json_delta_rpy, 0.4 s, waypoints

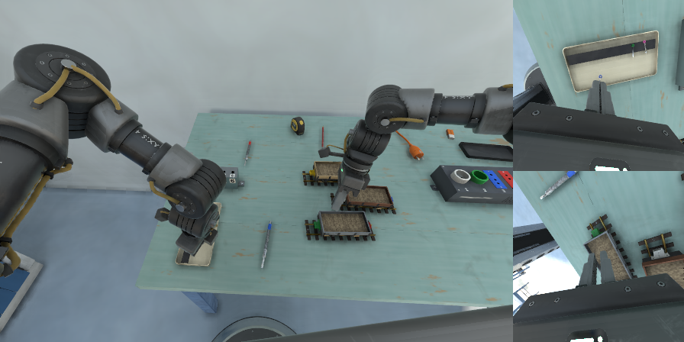R 434 -271 942, -28 22 -93, 85 -40 -35, 9. L 394 115 894, 19 12 -98, 83 -55 9, 1. Base. Head -6 50. Camera 127 -9 1485, 64 -7 -76, -11 -99 0

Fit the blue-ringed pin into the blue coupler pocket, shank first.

{"right": {"position": {"x": 35.5, "y": 120.4, "z": 14.9}, "rotation": {"roll": 7.8, "pitch": 18.8, "yaw": -16.1}, "grip": 0.09}, "left": {"position": {"x": 12.2, "y": -38.8, "z": 9.3}, "rotation": {"roll": -4.6, "pitch": -8.4, "yaw": -25.4}, "grip": 0.00}}
